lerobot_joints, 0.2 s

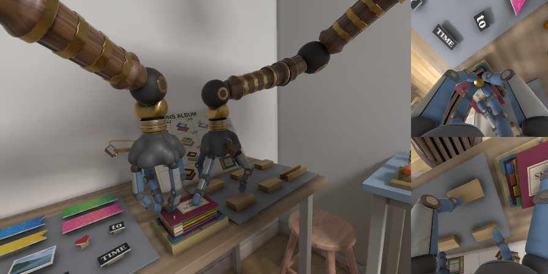R joints -9 58 -101 86 57 -81 61, 409 256 856, 3 -3 -100, 76 64 0, 105, tips 0 -63 179, 153 0 151, 0 62 179, -146 0 158. L joints 101 76 -134 128 49 -67 -111, 329 448 881, 0 -1 -100, 88 47 0, 23, tips 0 22 179, 21 0 178, 0 -20 179, -19 0 178. Torso joints 509. Base. Camera -126 466 1125, 94 -29 -19, -31 -95 -8
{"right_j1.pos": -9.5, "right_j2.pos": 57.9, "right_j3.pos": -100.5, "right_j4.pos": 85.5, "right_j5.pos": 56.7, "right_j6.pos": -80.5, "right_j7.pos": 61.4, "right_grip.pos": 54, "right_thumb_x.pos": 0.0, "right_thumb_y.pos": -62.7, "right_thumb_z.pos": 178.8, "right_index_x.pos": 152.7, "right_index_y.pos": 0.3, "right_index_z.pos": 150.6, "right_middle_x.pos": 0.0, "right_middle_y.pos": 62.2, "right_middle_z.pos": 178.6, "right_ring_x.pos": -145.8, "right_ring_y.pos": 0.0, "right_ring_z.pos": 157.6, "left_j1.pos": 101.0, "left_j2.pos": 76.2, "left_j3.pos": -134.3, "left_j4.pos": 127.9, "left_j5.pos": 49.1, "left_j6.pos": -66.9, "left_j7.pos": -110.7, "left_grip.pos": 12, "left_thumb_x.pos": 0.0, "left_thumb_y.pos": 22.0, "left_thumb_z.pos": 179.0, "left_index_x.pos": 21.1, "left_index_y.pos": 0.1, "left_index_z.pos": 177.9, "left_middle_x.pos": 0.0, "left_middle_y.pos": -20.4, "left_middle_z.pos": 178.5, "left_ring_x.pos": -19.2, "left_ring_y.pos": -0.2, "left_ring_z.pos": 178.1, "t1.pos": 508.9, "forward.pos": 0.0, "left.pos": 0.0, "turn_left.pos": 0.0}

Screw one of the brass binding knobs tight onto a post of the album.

{"right_j1.pos": -9.9, "right_j2.pos": 58.0, "right_j3.pos": -100.6, "right_j4.pos": 85.2, "right_j5.pos": 56.7, "right_j6.pos": -80.9, "right_j7.pos": 61.6, "right_grip.pos": 54, "right_thumb_x.pos": 0.0, "right_thumb_y.pos": -62.9, "right_thumb_z.pos": 178.8, "right_index_x.pos": 154.9, "right_index_y.pos": 0.1, "right_index_z.pos": 146.4, "right_middle_x.pos": 0.0, "right_middle_y.pos": 62.2, "right_middle_z.pos": 178.6, "right_ring_x.pos": -145.4, "right_ring_y.pos": 0.0, "right_ring_z.pos": 158.2, "left_j1.pos": 97.7, "left_j2.pos": 79.4, "left_j3.pos": -136.4, "left_j4.pos": 127.8, "left_j5.pos": 49.6, "left_j6.pos": -63.2, "left_j7.pos": -120.1, "left_grip.pos": 2, "left_thumb_x.pos": 0.0, "left_thumb_y.pos": 16.0, "left_thumb_z.pos": 176.4, "left_index_x.pos": 14.3, "left_index_y.pos": 0.2, "left_index_z.pos": 175.5, "left_middle_x.pos": 0.0, "left_middle_y.pos": -14.2, "left_middle_z.pos": 175.3, "left_ring_x.pos": -13.9, "left_ring_y.pos": 0.0, "left_ring_z.pos": 175.4, "t1.pos": 508.7, "forward.pos": -0.2, "left.pos": 0.2, "turn_left.pos": 0.0}
